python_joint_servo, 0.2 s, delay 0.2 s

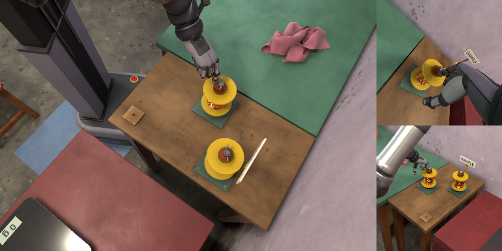R joints 147 29 16 125 75 53 -55, 472 -209 144, 0 0 -100, 72 -69 0, 42, tips 13 2 104, 12 76 106, 5 37 62, -8 34 55. Torso joints 765. Base. Camera 466 -582 703, -3 36 -93, 99 12 1
arm.servo_j([2.570, 0.507, 0.277, 2.179, 1.311, 0.920, -0.952])
arm.gripper.move(0.042)
arm.move_thumb(0.013, 0.002, 0.104)
arm.move_index(0.012, 0.076, 0.106)
arm.move_middle(0.005, 0.037, 0.062)
arm.move_ring(-0.008, 0.034, 0.055)
torso.move(0.765)
base.move(0.000, 0.000, 0.000)

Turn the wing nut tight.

arm.servo_j([2.542, 0.476, 0.314, 2.149, 1.343, 0.927, -0.951])
arm.gripper.move(0.041)
arm.move_thumb(0.013, 0.003, 0.104)
